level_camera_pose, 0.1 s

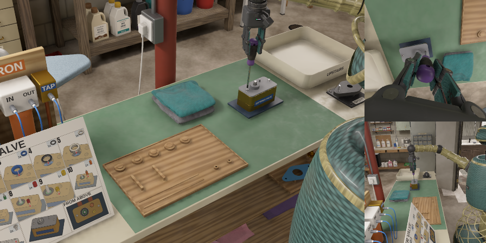R 266 774 1474, 2 100 1, -98 2 -17, 31. Base. Camera 1043, 2 60 80, 100 -3 0
R566693618502600501402502483031 B500500500

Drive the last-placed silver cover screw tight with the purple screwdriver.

R567695618502600501402502483022
